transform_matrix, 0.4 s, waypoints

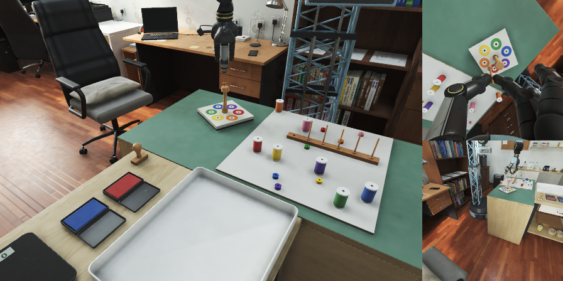R 507 -403 1030, -9 -1 -100, -97 -22 9, 0, tips 0 -14 175, 30 94 176, 0 9 178, -30 94 176. Base. Camera 1555 -166 1390, -80 -23 -56, -26 96 -2
matrix: 0.219 -0.971 -0.092 0.507 -0.976 -0.218 -0.014 -0.403 -0.006 0.092 -0.996 1.030; gripper: 0.000; thumb: 0.000 -0.014 0.175; index: 0.030 0.094 0.176; middle: 0.000 0.009 0.178; ring: -0.030 0.094 0.176
base: 0.000 0.000 0.000

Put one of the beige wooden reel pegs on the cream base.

matrix: 0.210 -0.974 -0.088 0.489 -0.978 -0.209 -0.021 -0.465 0.002 0.091 -0.996 0.974; thumb: 0.000 -0.003 0.170; middle: 0.000 -0.009 0.168
